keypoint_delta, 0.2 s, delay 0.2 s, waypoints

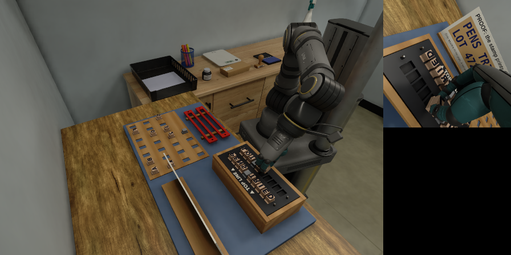R 185 438 357, 3 97 24, -83 16 -54, 1, tips 18 26 104, 18 51 106, 5 28 69. Base. Camera 550, -1 65 76, 100 1 0

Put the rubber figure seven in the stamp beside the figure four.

R517498515463508464468500471t500504499i500495499m500500500 B500500500
